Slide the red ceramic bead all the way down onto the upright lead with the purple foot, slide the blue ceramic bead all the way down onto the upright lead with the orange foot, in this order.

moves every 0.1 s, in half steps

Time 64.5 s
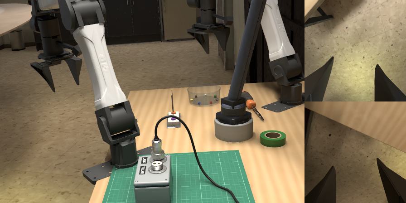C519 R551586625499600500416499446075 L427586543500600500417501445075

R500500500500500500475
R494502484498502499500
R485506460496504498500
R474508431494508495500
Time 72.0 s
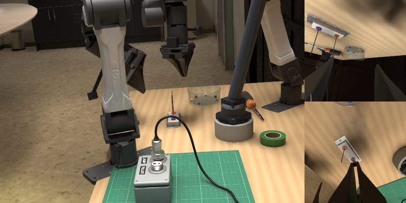C519 R514582542498600494595500468007 L481592546569566529461500592075

R472510470514422498500
R472512470513424499500
R472514464515430500500
R471514457517436501500
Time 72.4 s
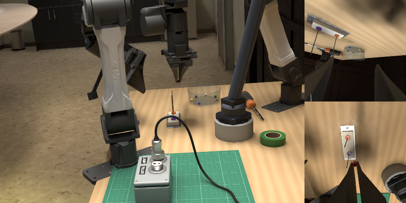C519 R509585536499600502599500517007 L481592546569566529461500592075

R476512461516454503500
R484508467511470505500
R492504479507486503500
hold
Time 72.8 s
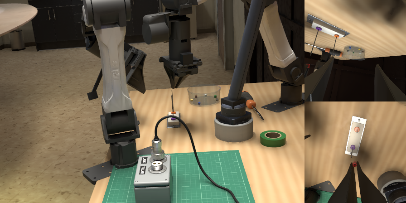C519 R506586530496599509593500538007 L481592546569566529461500592075

R496502498
hold
hold
R492508503
R489514506
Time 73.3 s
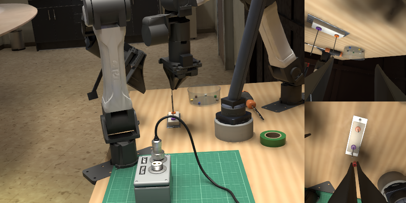C519 R505587530496599510592500538007 L481592546569566529461500592075

R487516505
R489514504
R492510503
hold
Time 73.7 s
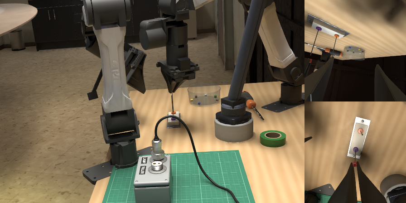C519 R504589530496599510592500538007 L481592546569566529461500592075

R497502501
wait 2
R498506499
R500512496
hold
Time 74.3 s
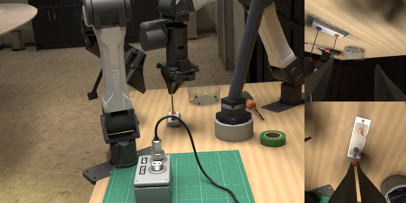C519 R504590530496599510592500538007 L481592546569566529461500592075

hold
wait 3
R498504499
R499504497
hold
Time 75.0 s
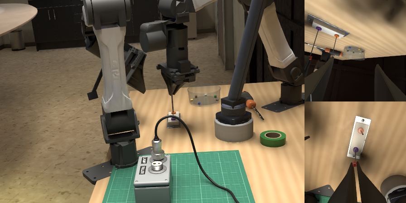C519 R504591529496599510592500539007 L481592546569566529461500592075

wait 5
R497504501
R497506501
R499506502
R499510502
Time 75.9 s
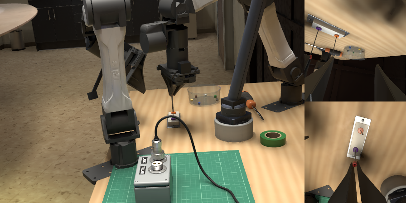C519 R504591529496599510592499539007 L481592546569566529461500592075

R498514499
hold
hold
hold
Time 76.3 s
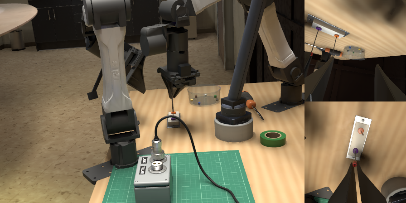C519 R504593529496599510592500539007 L481592546569566529461500592075

R500512500
R500524500
R500536500
R500542500
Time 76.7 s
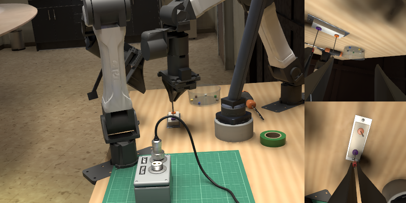C519 R504596529496599510592500539007 L481592546569566529461500592075

R499546502
R499546502
R497544501
R497538503
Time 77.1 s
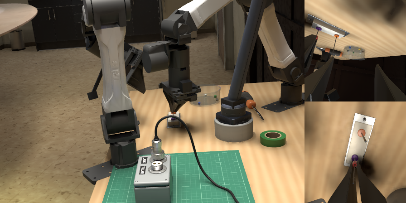C519 R504605529496599510592500538007 L481592546569566529461500592075

R498528504
R499518502
hold
hold
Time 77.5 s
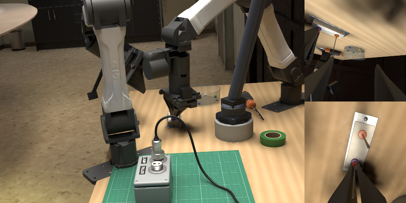C519 R504608529496599510592500538007 L481592546569566529461500592075

hold
R499502502500500500511
hold
hold
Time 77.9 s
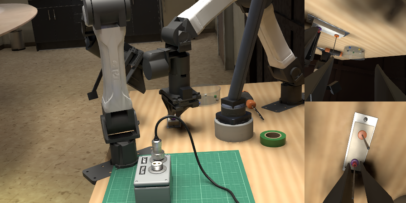C519 R504608529496599510592500538018 L481592546569566529461500592075

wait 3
R501482498500500500512
R502460496
R503432497
R504414500500502500500
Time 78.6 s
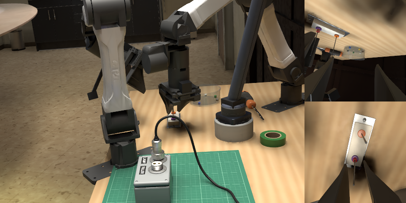C519 R504604529496599510592500538030 L481592546569566529461500592075

R510408502500514500500
R517416505498532499500
R527442512497552501500
R536470518496566500500
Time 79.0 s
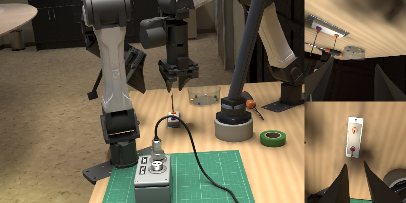C519 R507587530498599510598500521030 L481592546569566529461500592075

R540490522494574499500
R540494524494576499500
R540494524495578502500
R540496524495576502500
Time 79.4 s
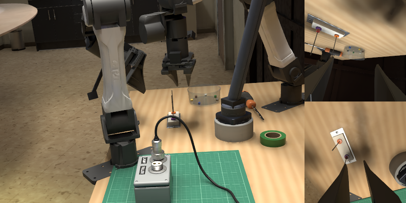C519 R513586534502600507598500479030 L481592546569566529461500592075

R539496526495578502500
R535498524495576502500
R532500525497578503500
R530500526497578503500
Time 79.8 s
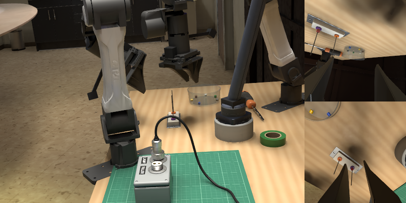C519 R521586540503600503571500430030 L481592546569566529461500592075

R528500526498578504500
R525500527499576502500
R523500528499576502500
R519500526499576502500
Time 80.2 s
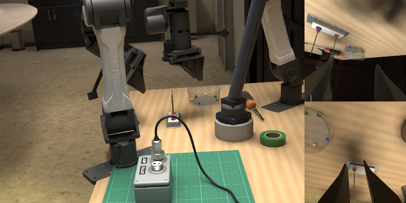C519 R526586545503600501529500404030 L481592546569566529461500592075

R517502525498576499500
R515502524498578499500
R513502525498578499500
R508502527498578499500
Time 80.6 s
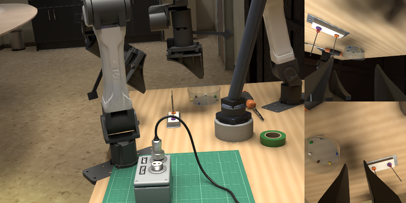C519 R529586550504600499479500402030 L481592546569566529461500592075

R504500526499576497500
R502500525497576497500
R500502524496576498500
R499504526496576498500
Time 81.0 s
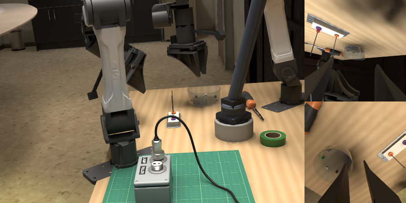C519 R529587556505600496435500424030 L481592546569566529461500592075

R499506526495578498500
R499506526495576498500
R497506527495578498500
R497506527494576499500
